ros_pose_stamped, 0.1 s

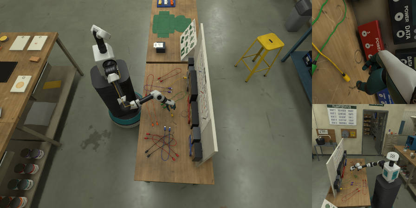R 464 -565 92, 0 -50 -87, 100 -1 0, 19, tips 15 23 124, 15 71 126, 6 43 74, -10 40 66, -22 39 59. Base. Camera 172 -1221 1562, 10 46 -88, 95 -30 -5
pose: {position: {x: 0.4637, y: -0.5653, z: 0.0921}, orientation: {x: 0.685, y: 0.680, z: -0.184, w: 0.183}}
gripper: {position: 0.0191}
thumb: {thumb_x: 0.0147, thumb_y: 0.0230, thumb_z: 0.1245}
index: {index_x: 0.0151, index_y: 0.0708, index_z: 0.1255}
middle: {middle_x: 0.0065, middle_y: 0.0434, middle_z: 0.0741}
ring: {ring_x: -0.0096, ring_y: 0.0403, ring_z: 0.0658}
little: {little_x: -0.0215, little_y: 0.0393, little_z: 0.0594}
base: {forward: 0.0000, left: 0.0000, turn_left: 0.000}

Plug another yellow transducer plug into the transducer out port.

pose: {position: {x: 0.4642, y: -0.5695, z: 0.0839}, orientation: {x: 0.685, y: 0.668, z: -0.207, w: 0.202}}
gripper: {position: 0.0187}
thumb: {thumb_x: 0.0148, thumb_y: 0.0229, thumb_z: 0.1244}
index: {index_x: 0.0150, index_y: 0.0705, index_z: 0.1255}
middle: {middle_x: 0.0064, middle_y: 0.0435, middle_z: 0.0743}
ring: {ring_x: -0.0096, ring_y: 0.0404, ring_z: 0.0658}
little: {little_x: -0.0214, little_y: 0.0393, little_z: 0.0594}
base: {forward: 0.0001, left: 0.0000, turn_left: 0.000}
